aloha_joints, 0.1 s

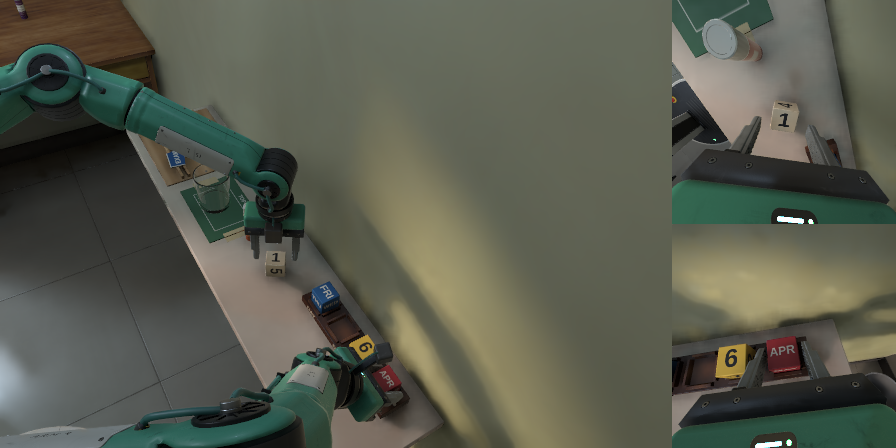R joints -57 139 15 106 23 -33 -56, 675 -411 43, 70 -13 -70, -17 -99 1, 51. L joints 101 -6 -125 55 -56 68 99, 692 -77 62, -2 -2 -100, 75 -66 0, 66. Torso joints 635. Camera 297 -626 894, 48 47 -74, 75 -66 7
[1.766, -0.109, -2.190, 0.961, -0.983, 1.184, 1.734, 0.60, -0.994, 2.426, 0.261, 1.856, 0.397, -0.575, -0.986, 0.46, 0.635]

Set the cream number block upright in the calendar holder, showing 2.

[1.725, -0.069, -2.129, 0.920, -0.922, 1.213, 1.653, 0.60, -0.944, 2.399, 0.266, 1.893, 0.454, -0.588, -1.059, 0.46, 0.637]
